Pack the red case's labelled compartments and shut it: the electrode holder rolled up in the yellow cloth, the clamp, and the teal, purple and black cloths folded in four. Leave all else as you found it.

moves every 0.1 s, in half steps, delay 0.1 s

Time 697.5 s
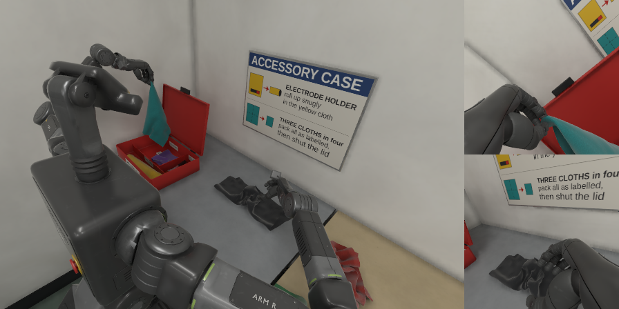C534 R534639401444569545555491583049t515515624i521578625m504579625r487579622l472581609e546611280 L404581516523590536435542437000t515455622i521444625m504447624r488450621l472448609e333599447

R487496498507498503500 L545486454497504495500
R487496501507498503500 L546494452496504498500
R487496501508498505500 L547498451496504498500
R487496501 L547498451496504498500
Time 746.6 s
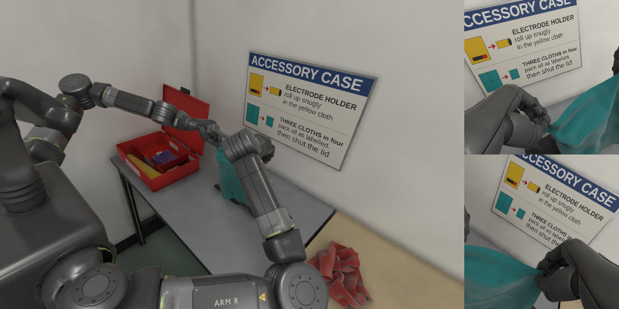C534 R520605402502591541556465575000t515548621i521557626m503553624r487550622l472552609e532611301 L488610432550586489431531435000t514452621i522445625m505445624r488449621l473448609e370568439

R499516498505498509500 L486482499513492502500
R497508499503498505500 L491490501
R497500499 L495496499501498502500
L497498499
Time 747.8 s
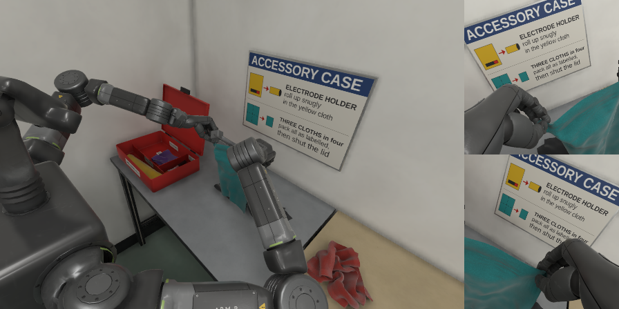C534 R521608402498590543557466575000t515548621i521557626m503553624r487550622l472552609e532613299 L486608432549587495433534434000t514452621i522445625m505445624r488449621l473448609e369566438

R503498493 L492498502
R504498495 L493498504
R502496496 L495498503
R501496495 L495498503
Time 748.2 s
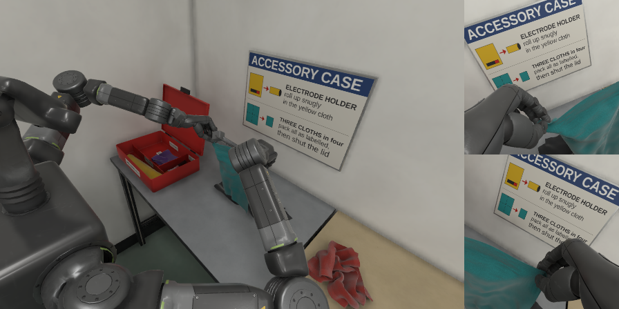C534 R522608401498590543557466575000t515548621i521557626m503553624r487550622l472552609e532614298 L484608433549587495433534434000t514452621i522445625m505445624r488449621l473448609e368567438

R503498493 L492498502
R503498493 L492498502
R503498493 L492496502
L495498503
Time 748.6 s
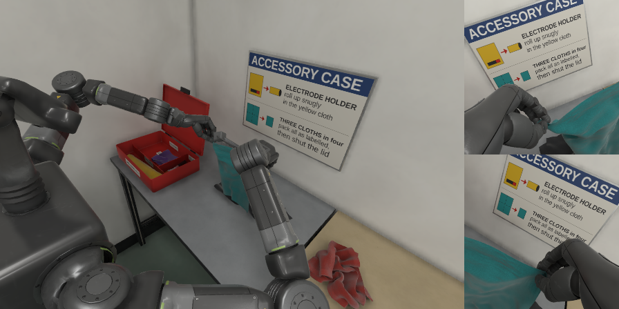C534 R523608400498590543557466575000t515548621i521557626m503553624r487550622l472552609e532614296 L483608434549587495433534434000t514452621i522445625m505445624r488449621l473448609e366567438

R502498496 L495498503
R504498495 L495498503
R503498493 L492498502
R503498493 L494498501
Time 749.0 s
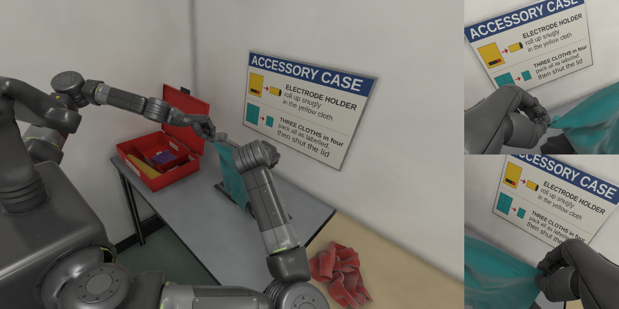C534 R524608399498590543557466575000t515548621i521557626m503553624r487550622l472552609e532614295 L483608435549587495433534434000t514452621i522445625m505445624r488449621l473448609e365568438

L494496501
hold
hold
hold
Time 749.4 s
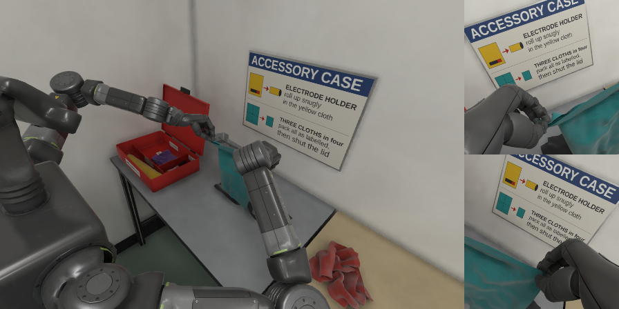C534 R524608399498590543557466575000t516548621i521557626m503553624r487550622l472552609e532614295 L482608435549587495433534434000t514452621i522445625m505445624r488449621l473448609e365568438

hold
hold
hold
hold
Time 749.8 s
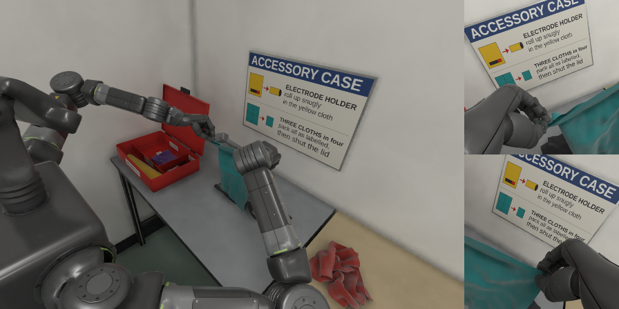C534 R524608399498590543557466575000t516548621i521557626m503553624r487550622l472552609e532614295 L482608435549587495433534434000t514452621i522445625m505445624r488449621l473448609e365568438

hold
hold
hold
hold
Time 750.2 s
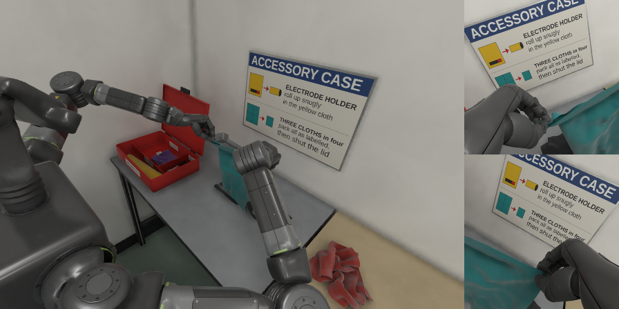C534 R524608399498590543557466575000t516548621i521557626m503553624r487550622l472552609e532614295 L482608435549587495433534434000t514452621i522445625m505445624r488449621l473448609e365568438

hold
hold
hold
hold
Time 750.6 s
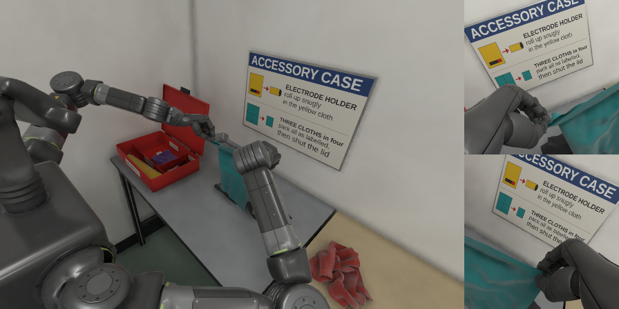C534 R524608399498590543557466575000t516548621i521557626m503553624r487550622l472552609e532614295 L482608435549587495433534434000t514452621i522445625m505445624r488449621l473448609e365568438

hold
hold
hold
hold
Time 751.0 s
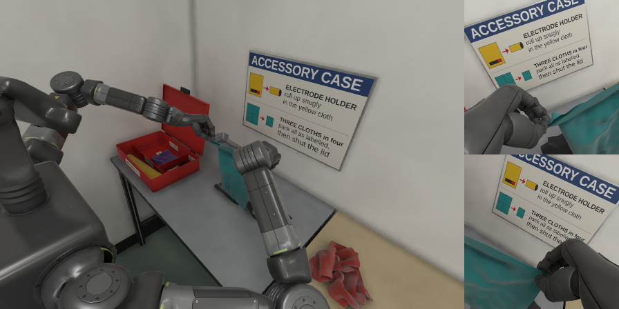C534 R524608399498590543557466575000t516548621i521557626m503553624r487550622l472552609e532614295 L482608435549587495433534434000t514452621i522445625m505445624r488449621l473448609e365568438

hold
hold
hold
hold
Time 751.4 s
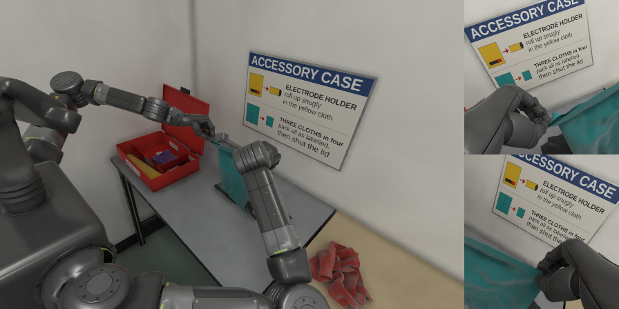C534 R524608399498590543557466575000t516548621i521557626m503553624r487550622l472552609e532614295 L482608435549587495433534434000t514452621i522445625m505445624r488449621l473448609e365568438

R490494503500502500500 L494496509502502499500
R481492511500506500500 L490494518502506499500
R469492519500508500500 L484494531500510500500e476502498
R463492524500510500500e496488544 L479492538500512500500e471500499
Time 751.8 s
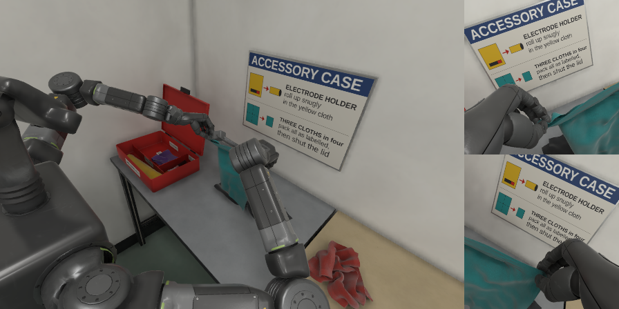C534 R521607401499590543559466573000t516548621i521557626m503553624r487550622l472552609e532613299 L481607439549587494431534437000t514452621i522445625m505445624r488449621l473448609e362568438

R457490529500512500500e494484552 L477490544500512500500
R453488531500514500500 L476490545500514500500
R453490531500514500500 L475490548500514500500
R454488532500514500500 L477486547500514500500
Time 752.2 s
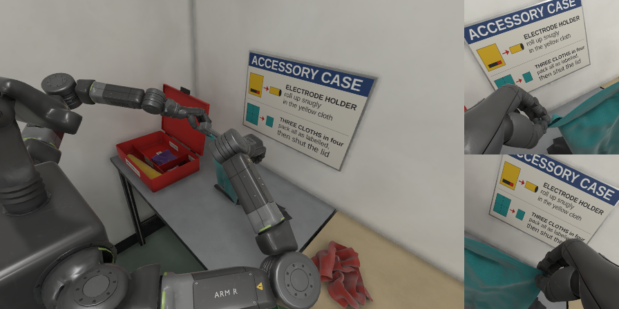C534 R512605407503590543566466567000t516548621i521557626m503553624r487550622l472552609e530610311 L476606448548587489425534443000t514452621i522445625m505445624r488449621l473448609e355570438

R453490531500514500500 L478488546500514500500
R455490530500514500500 L478490546502514499500
R455490530502514499500 L477490547502514499500e489530509
R455490530500514500500 L477490547500514500500e494528509
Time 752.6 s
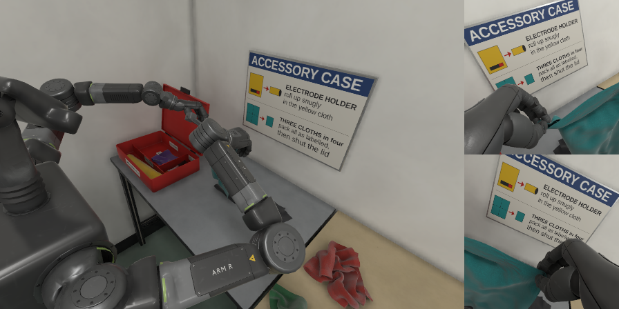C534 R504604413507590542572466561000t516548621i521557626m503552624r487550622l472552609e527608322 L472604457547587485421534450000t514452621i522445625m505445625r488449621l473448609e353574439

R455490530500514500500 L477490544501514502500e498528508
R455488530500514500500 L477490544503514501500e503530510
R455490530500514500500 L478490546502516499500e508528509
R455488530500514500500e463464551 L480488545500516500500
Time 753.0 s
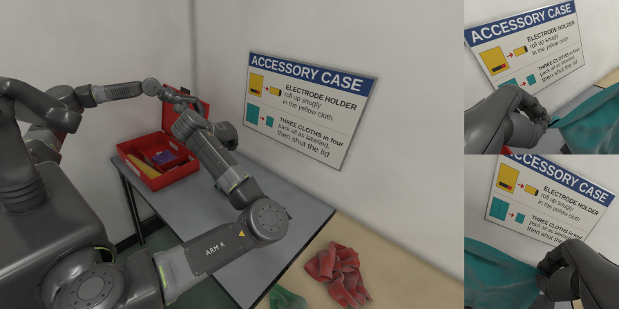C534 R494602421512590541578466552000t516548621i521557626m503552624r487550622l472552609e518602338 L467602469545587480415534459000t514452621i522446625m505445625r488449621l473448609e352582442

R458490528500514500500e466454541 L482490539500514500500
R462490523502512499500e470452532 L484490535502512499500
R471492518500510500500e473460525 L485492530502510499500
R478492513500508500500e476470522 L489490521500506500500
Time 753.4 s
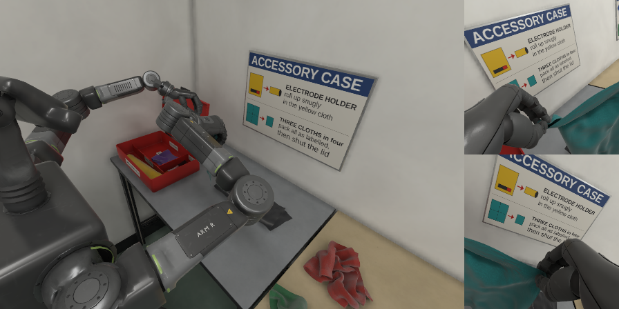C534 R486600427516590540582466545000t516548621i521557626m503552624r487550622l472552609e511593345 L463601477543587476412535467000t514452621i522446625m505445625r488449621l473448609e356585443

R489496504e485488514 L494494509
Re494498506 L498498501501502502500
L501498497
hold
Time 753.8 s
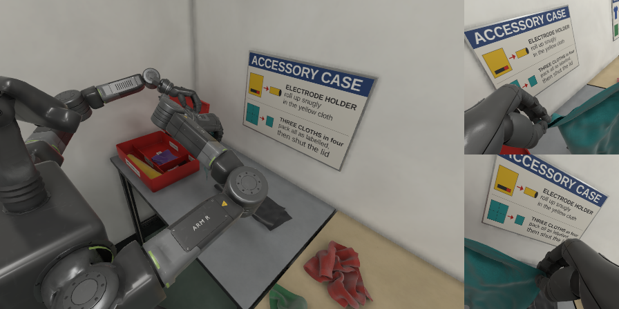C534 R484600428516590539583466544000t516548621i521557626m503552624r487550622l472552609e510591346 L462600478542587475411534469000t514452621i522446625m505445625r488449621l473448609e357585443

hold
hold
hold
hold
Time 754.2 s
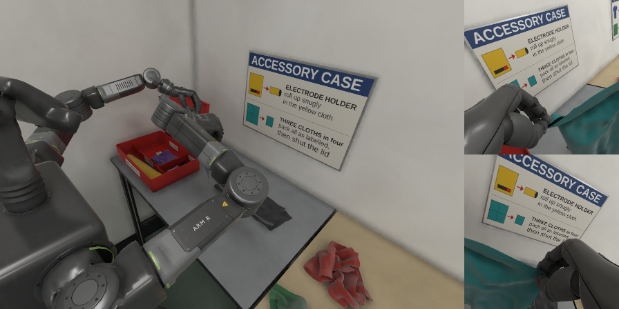C534 R484600428516590539583466544000t516548621i521557626m503552624r487550622l472552609e510591346 L462600478542587475411534469000t514452621i522446625m505445625r488449621l473448609e357585443

L501496495
hold
hold
hold
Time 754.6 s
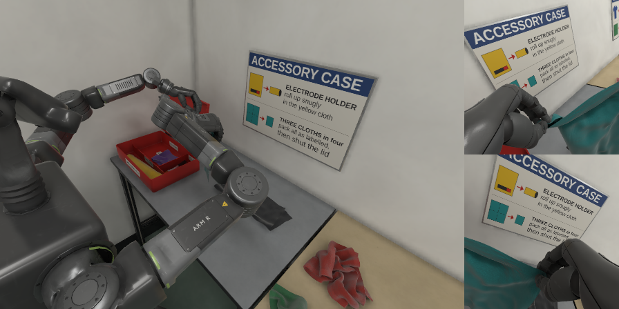C534 R484600428516590539583466544000t516548621i521557626m503552624r487550622l472552609e510591346 L462600478542587475411534469000t514452621i522446625m505445625r488449621l473448609e357585443

hold
hold
hold
hold
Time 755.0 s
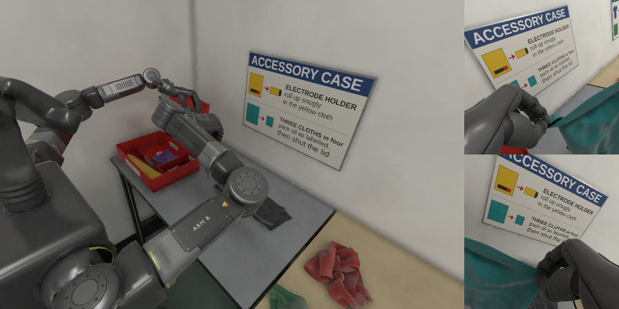C534 R484600428516590539583466544000t516548621i521557626m503552624r487550622l472552609e510591346 L462600478542587475411534469000t514452621i522446625m505445625r488449621l473448609e357585443

hold
hold
hold
R506496494499498498500t503519490e505488492 L505504490497498502500
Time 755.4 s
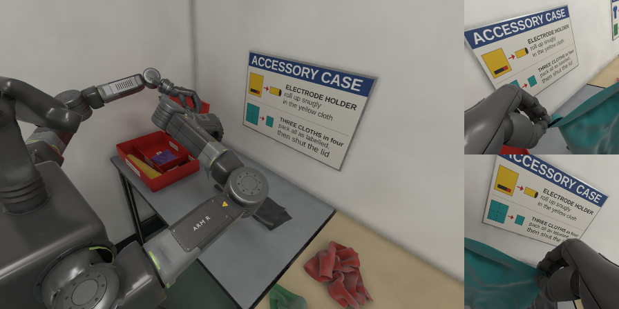C534 R484600428516590539583466544000t516548621i521557626m503552624r487550622l472552609e510591346 L462600478542587475411534469000t514452621i522446625m505445625r488449621l473448609e357585443

R510492489496498498500t503517491i499483493e510478485 L511512479491496505500t504483492i498514495m500507497
R518488484495496496500t502516492m501495498e513468478 L516520469486494508500t504485493i498513495
R524488481494496494500i499484494e513464476 L521524462483492510500m500506497
R527486479491494494500t502515493m501496498e515462470 L524530455479490512500m500507497r500501500l500501500e506500499
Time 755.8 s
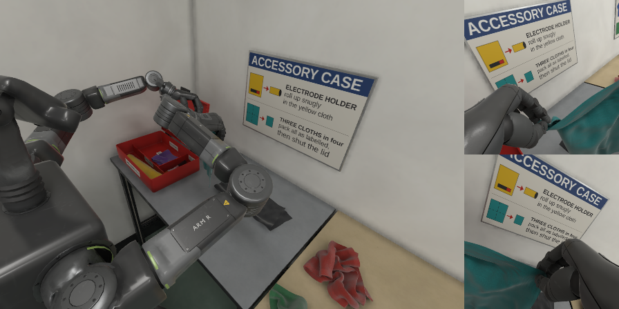C534 R487599426518591537581465547000t516548621i521557626m504552624r487550622l472552609e512588344 L464604474539587470411528463000t513452621i522446625m504445625r488449621l473448609e357584443

R526486477490494492500e514472473 L526532454478488513500t504485493m500506497e511492498
R528484476490494492500t502514493r500499500e513482476 L528532453478488513500i499512495
R528486476491494494500i498485494e514492477 L528532453478490513500
R529486478491494494500e514494477 L525536452478490513500t504486494
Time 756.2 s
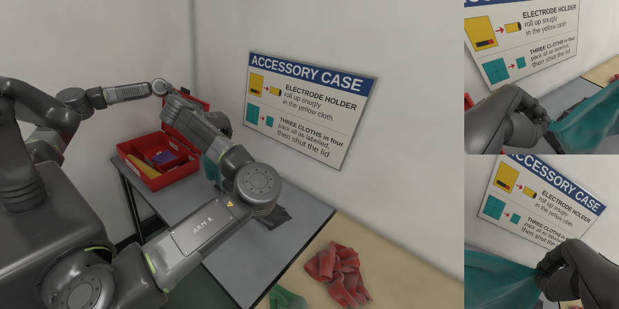C534 R494596421522592531577464553000t516548621i521557626m504552624r487549622l472552609e516581336 L470612463533584458413511452000t514452621i522446625m503446625r488450621l473449609e361582443

R529486478490494492500e511490479 L525536452478488513500
R527484479490494492500e512488477 L528534453478488513500
R526484477490494492500 L527532451475490513500
R524488478490494492500 L527530451476490510500
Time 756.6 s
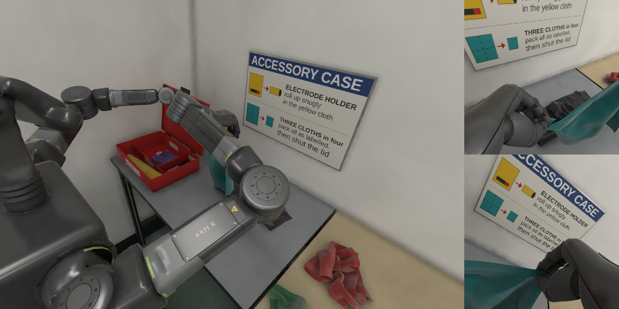C534 R499594418525593526573464558000t515548621i520557626m504552624r487549622l472552609e518580332 L475619455530580448416496445000t514452621i522446625m503446625r488450621l473449609e365581443

R525488480489494490500 L529528452478488506500
R522488482489494490500 L531528451480486505500
R522490482490496487500 L531530451477486505500
R520490483490496487500 L531528451477488505500e527498498
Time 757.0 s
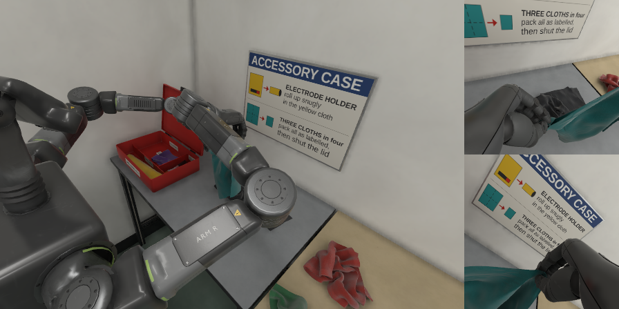C534 R505592414532593520567463564000t515548621i520557626m504552624r487549622l472552609e520577328 L482626443532571437423480440000t514452621i522446625m503446625r488450621l473449609e371582443

R520490483490494487500 L529526452477488505500
R520490483490494487500 L529526452479488503500
R518492484490496487500 L528528450480486505500
R518492487490496487500 L528526453480488505500
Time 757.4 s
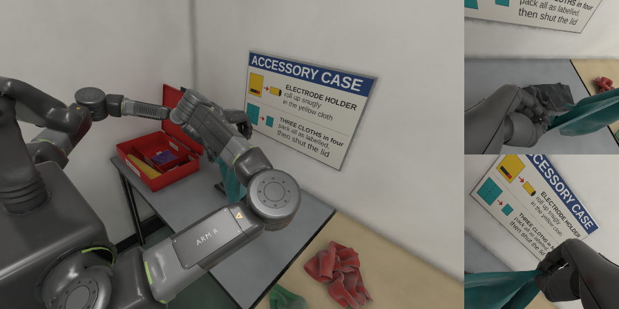C534 R509590411539591515562462569000t515548621i520557626m504552624r487549622l472552609e521576325 L488631435535562430428470437000t514452621i522446625m503446625r488450621l473449609e375582443

R516492488490496487500 L525524457480490505500
R513492487492496491500 L520520467483490503500
R508492490494496494500 L515512475489492502500t504487494i498511495
L507506484494496501500t503494497i498507497m501503498r500497500l499497500
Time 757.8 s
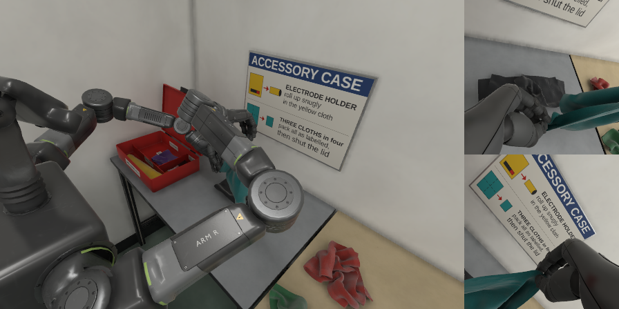C534 R512589409545589510556463574000t515548621i520557626m504552624r487549622l472552609e521575323 L494636426539553425435459437000t514452621i523446625m503446625r488450621l473449609e381583442

R501496497 Lt502506501i498498499m501497499r500492501l500494500
Lt502515503i499493500m500493500r500492500l500489500
Lt502516503i499491501m500493500r500492500l500492500
Lt501513502i500493501m500495501r500494500l500493500
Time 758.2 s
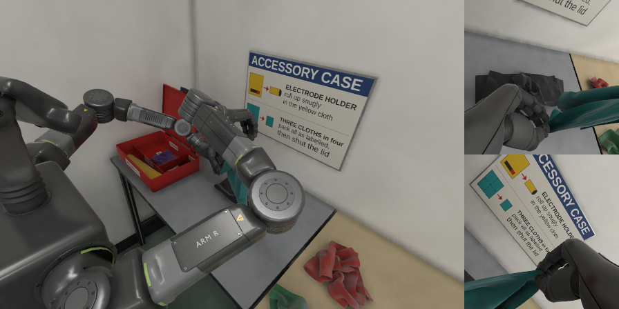C534 R513589409546588510556463574000t515548621i520557626m504552624r487549622l472552609e521575323 L494636425539552424435457437005t515461623i521442625m504441625r488443622l473441609e382583442

R498498497 Lt500505501i500497501
hold
Lt500502500i500498500m500498500r500496500l500497500
Lt500506500i500494500m500493500r500492500l500492500
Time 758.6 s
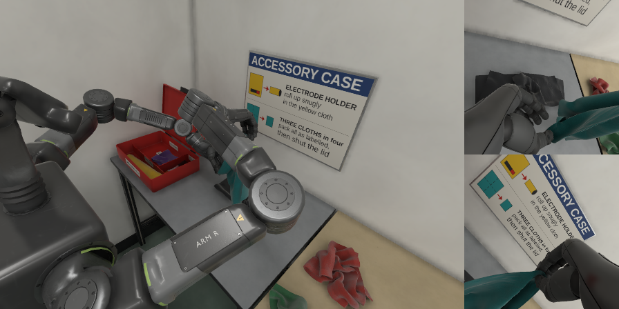C534 R513589409546588510556463574000t515548621i520557626m504552624r487549622l472552609e521575323 L494636426539552424435458437017t515469625i521437626m504437625r488437622l472435609e382583442

hold
Li500496500
hold
hold
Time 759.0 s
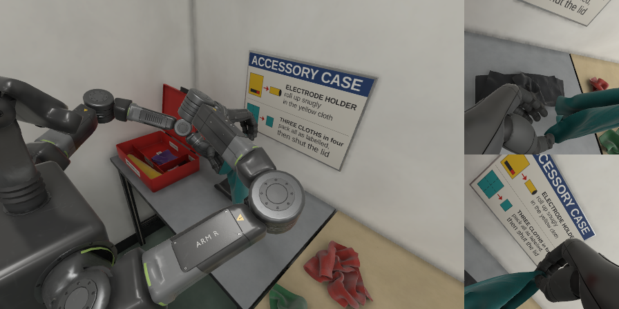C534 R513589409546588510556463574000t515548621i520557626m504552624r487549622l472552609e521575323 L494636426539552424435458437029t515475625i521431626m504431625r488430622l472428609e382583442

Lt500501500
hold
L499496498502500499500t500502500i500499500m500499500r500499500l500499500
L497496502504502495500t500505500i500495500m500495500r500495500l500495500
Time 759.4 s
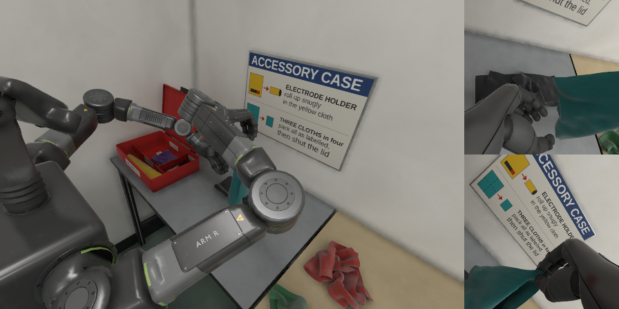C534 R513589409546588510556463574000t515548621i520557626m504552624r487549622l472552609e521575323 L494636426539552424435458437030t515476625i521431626m504430625r488430622l472428609e382583442

L494494506507502489500
L487492510510502482500
L483488515513504476500
L483486518514504473500e461526509
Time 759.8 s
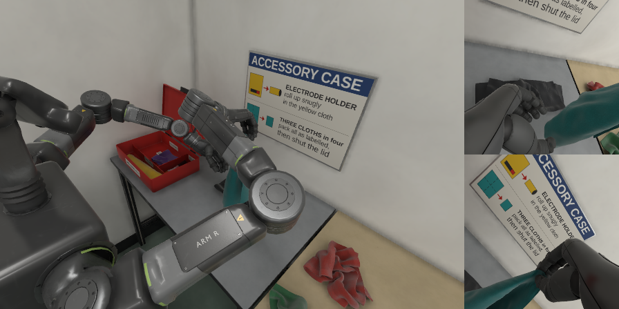C534 R513589409546588510556463574000t515548621i520557626m504552624r487549622l472552609e521575323 L492635428544553427429470436039t515480625i521426626m504426625r488425622l472423609e376586444

L484488519516504472500
L483488518516506472500
L483490518515506475500
L488490514513504478500
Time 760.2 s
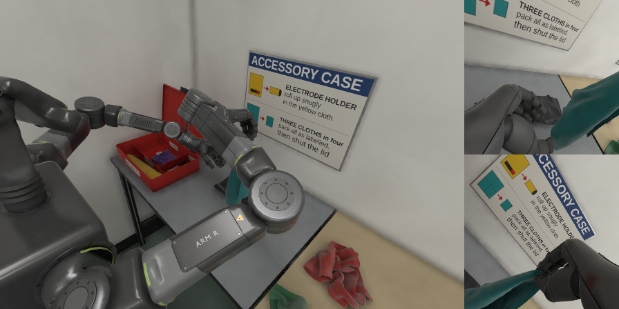C534 R513589409546588510556463574000t515548621i520557626m504552624r487549622l472552609e521575323 L489633432551551431423492437039t515480625i521426626m504426625r488425622l472423609e368594445

L491492508510502485500
L495494503
L497496499501500497500
hold
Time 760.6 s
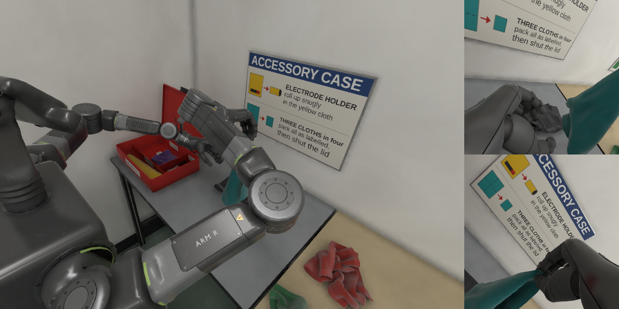C534 R512589409546588510556463574000t515548621i520557626m504552624r487549622l472552609e521575323 L488632434554550433422500437039t515480625i521426626m504426625r488425622l472423609e365597446

hold
hold
hold
L501500497
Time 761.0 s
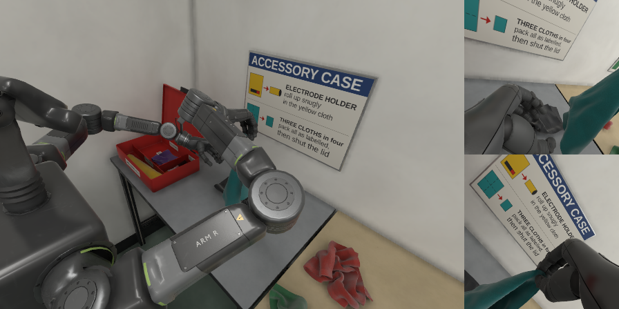C534 R513589409546588510556463574000t515548621i520557626m504552624r487549622l472552609e521575323 L488632434555550433422500437039t515480625i521426626m504426625r488425622l472423609e365598446

L502500496
hold
hold
hold
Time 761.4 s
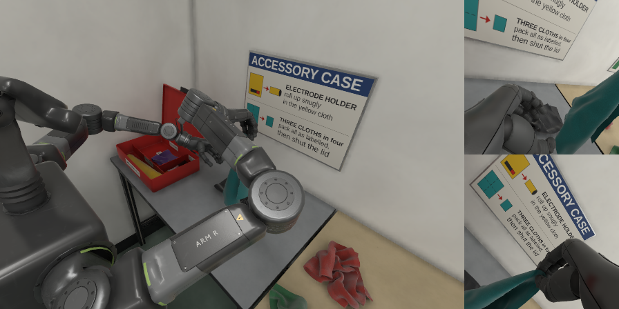C534 R513589409546588510556463574000t515548621i520557626m504552624r487549622l472552609e521575323 L488632434555550433422500437039t515480625i521426626m504426625r488425622l472423609e365598446

hold
hold
hold
hold
